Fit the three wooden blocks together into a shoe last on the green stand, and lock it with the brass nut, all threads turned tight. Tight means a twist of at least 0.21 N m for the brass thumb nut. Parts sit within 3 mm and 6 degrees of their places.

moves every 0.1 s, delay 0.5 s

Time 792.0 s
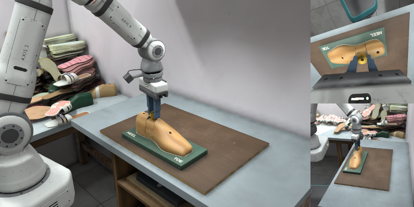C524 R494616483499600499461500592029e434498443

R500499500500551500500
R500499500500551500500
R500499500500550500500
R500499500500547500500
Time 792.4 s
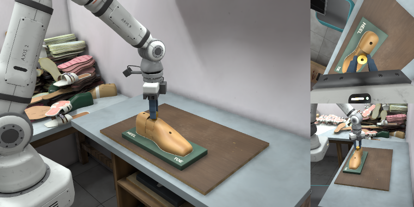C524 R494616483499600500524501597029e434498443

R500499500500542500500
R500499500500536500500
R500499500500530500500
R500499500500524500500
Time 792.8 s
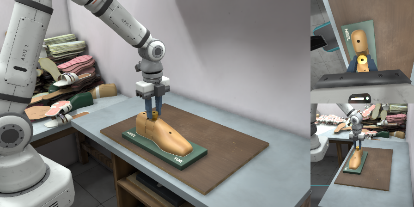C524 R494616483499600500583501556029e434498443

R500499500500515500500
hold
hold
R500499500500501500521
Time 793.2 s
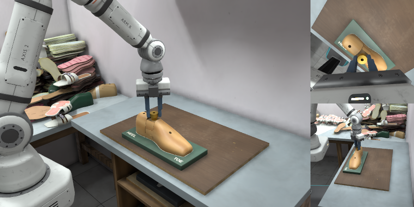C524 R494616483499600500600501502029e434498443

hold
hold
hold
hold
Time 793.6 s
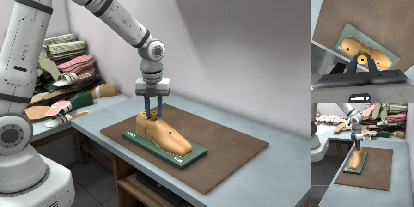C524 R494616483499600500599501486029e434498443

hold
R500499500
R500494500
R499487499501500499500
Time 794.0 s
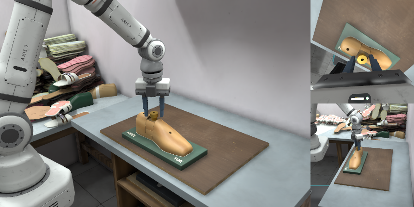C524 R494616483499600500599501485050e434498443

R496476497502500497500
R492466494503500495500
R487461492505500491500
R484461490507500489500
R483466490508500488500
